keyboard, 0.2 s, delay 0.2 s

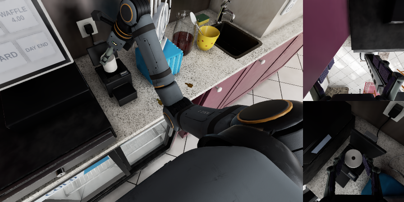R -164 396 471, -54 82 19, 33 -1 95, 54. L -464 306 19, -1 100 0, 83 1 55, 106. Camera 565, 1 83 55, 100 -1 0

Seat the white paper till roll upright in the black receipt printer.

R> f17 x9
